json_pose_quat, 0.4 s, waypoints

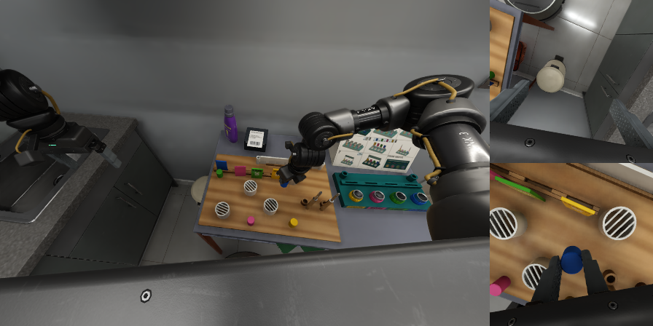R 435 -194 132, 16 7 -98, 40 -92 0, 28. L 415 395 337, 0 0 -100, 4 100 0, 110. Base. Camera 122 -5 713, 57 -4 -82, -8 -100 0
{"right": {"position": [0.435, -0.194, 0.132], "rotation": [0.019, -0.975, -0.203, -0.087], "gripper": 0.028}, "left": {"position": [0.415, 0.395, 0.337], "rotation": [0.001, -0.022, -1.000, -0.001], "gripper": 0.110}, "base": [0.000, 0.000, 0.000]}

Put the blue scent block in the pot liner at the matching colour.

{"right": {"position": [0.409, -0.351, 0.140], "rotation": [0.018, -0.975, -0.202, -0.086], "gripper": 0.000}, "left": {"rotation": [0.000, -0.022, -1.000, -0.001]}}
